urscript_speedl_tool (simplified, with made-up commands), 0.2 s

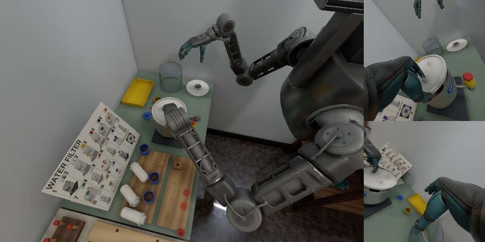R 69 524 761, -25 97 -4, -95 -25 -16, 96, tips 15 -12 123, 21 106 124, 4 106 125, -13 107 122. L -22 649 459, -3 99 14, 30 14 -94, 29, tips 15 -15 124, 15 -74 125, 6 -44 63, -10 -42 56. Base. Camera 1638, 3 82 57, 100 -3 0

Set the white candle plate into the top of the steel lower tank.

right: speedl(in_tool([0.000, 0.000, 0.000, 0.00, 0.00, 0.00]), a=5)
right: rq_move(0)
right: set_thumb([0.000, 0.000, 0.000])
right: set_index([0.000, 0.000, 0.000])
right: set_middle([0.000, 0.000, 0.000])
right: set_ring([0.000, 0.000, 0.000])
left: speedl(in_tool([0.000, 0.004, 0.011, 0.00, 0.00, 0.00]), a=5)
left: rq_move(219)
left: set_thumb([0.000, 0.000, 0.000])
left: set_index([0.000, 0.000, 0.000])
left: set_middle([0.000, 0.000, 0.000])
left: set_ring([-0.005, -0.007, -0.003])
set_base([0.000, 0.000, 0.00])
